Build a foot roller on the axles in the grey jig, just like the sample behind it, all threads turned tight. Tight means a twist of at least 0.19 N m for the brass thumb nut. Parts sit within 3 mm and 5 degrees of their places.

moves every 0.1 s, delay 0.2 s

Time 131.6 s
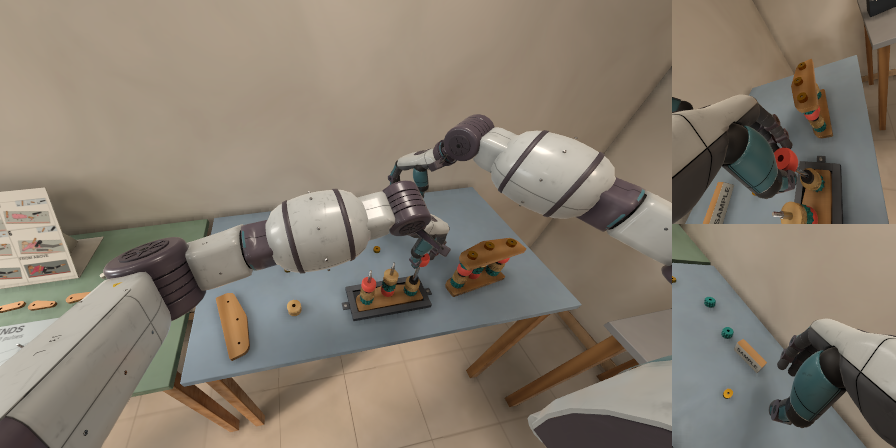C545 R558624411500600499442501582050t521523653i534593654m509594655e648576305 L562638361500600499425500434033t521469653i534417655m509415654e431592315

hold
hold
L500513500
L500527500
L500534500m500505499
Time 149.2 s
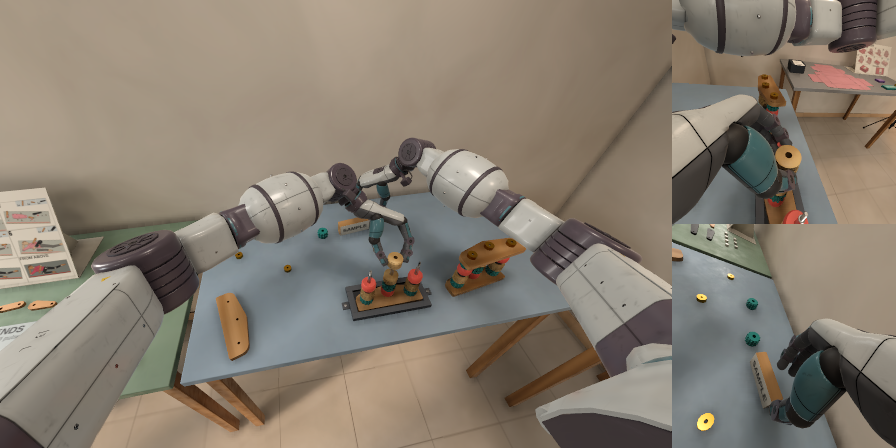C545 R534652431500600499409500542050t521523653i534593654m509593655e615594326 L544640363517576438403500474033t521469653i534415655m509417654e428589316

Lt502491498
L499502500
L500513500t502492498i499507498m500502499
L500525500
L500528500e507511497
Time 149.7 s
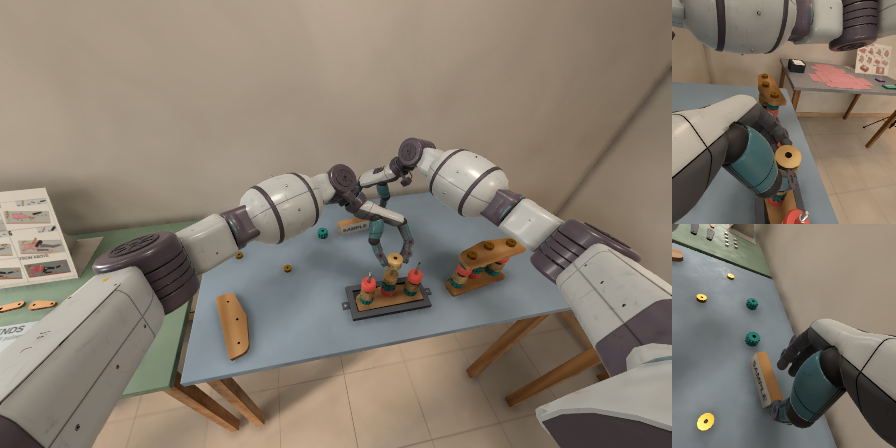C545 R534652431500600499409500542050t521523653i534593654m509593655e615594326 L543641363516576438403500474033t521469653i534415655m509417655e428589315

L500522500500500500500t500493499i500505499e505507498
L500513500t499498500i500502500m500499500
Lt500501500i500501500
Lt500502500i499500500m500498501
Li499499500m500498501
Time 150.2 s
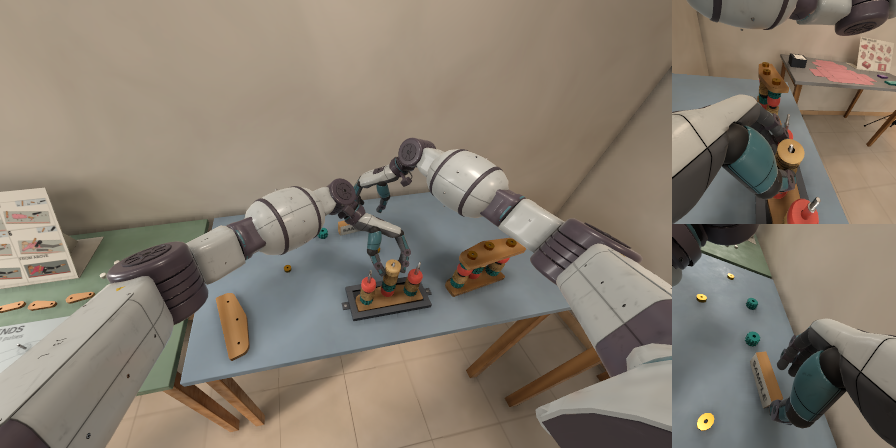C545 R534652431500600499409500542050t521523653i534593654m509593655e615594326 L543652363517576437403500474032t521468653i534414655m509418654e431594314

L500500500t500502500i500499500m500498500
Lt501503500i500497500m500496500
Lt501507500i500494499m500492500
Lm500492500
Lt500504500
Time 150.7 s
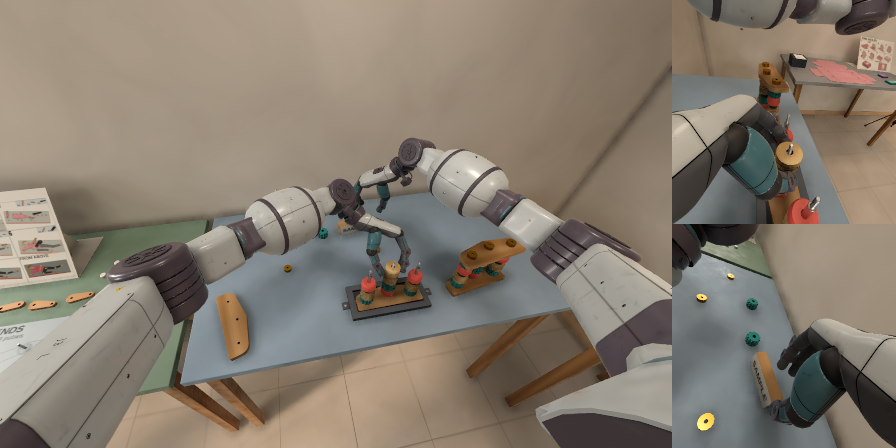C545 R534652431500600499409500542050t521523653i534593654m509593655e615594326 L543652363517576437403500474038t521471653i534412655m509415654e431594314

Li500499500
hold
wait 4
L500497500
L500483500
L499469501500499500500
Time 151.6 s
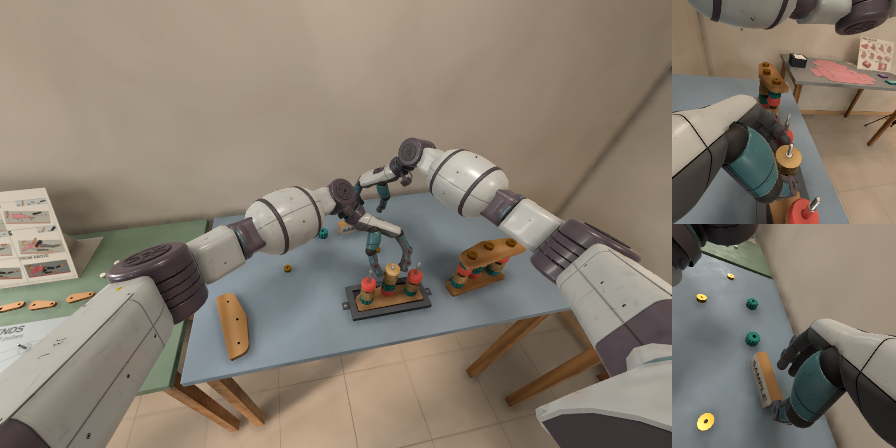C545 R534652431500600499409500542050t521523653i534593654m509593655e615594326 L543652363517576437403500474050t521477653i533407654m509407655e431594314

L494462504501497500500e482481504
L485468508503494501500
L468486518506487502500
L454505526508481503500
L444516531509477505500e446493481
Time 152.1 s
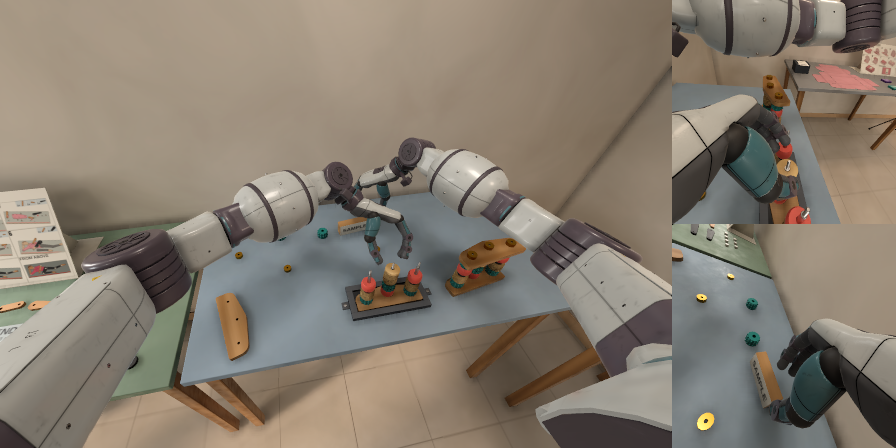C545 R534652431500600499409500542050t521523653i534593654m509593655e615594326 L541638365519578440405500470050t521477653i533407654m509407655e423586315

L442518533510476506500e449488481
L443517535510475507500e455485482
L444519534510475508500e462484484
L444519534509476509500
L444519535508476510500
